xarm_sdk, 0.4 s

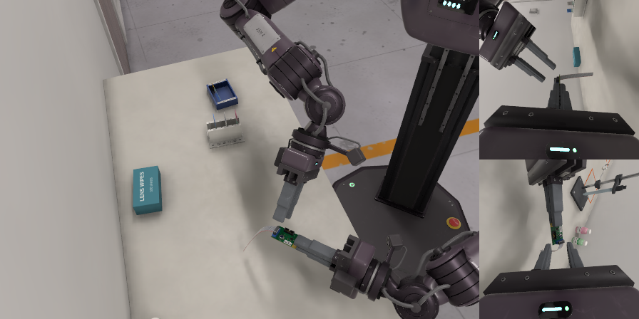R 553 -180 161, 71 -2 -71, 71 -1 71, 30. L 580 -130 130, -3 -100 0, 14 0 -99, 0. Camera 945 2 850, -52 -36 -77, -49 87 -7
right.set_servo_cartesian([553.0, -179.6, 161.3, 134.9, 0.5, 88.8])
right.set_gripper_position(235)
left.set_servo_cartesian([580.3, -130.3, 130.4, -90.0, 8.1, 178.2])
left.set_gripper_position(3)

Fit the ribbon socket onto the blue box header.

right.set_servo_cartesian([551.4, -179.4, 159.0, 128.6, -0.1, 88.3])
left.set_servo_cartesian([580.7, -129.8, 130.6, -90.0, -20.7, 178.2])
left.set_gripper_position(2)
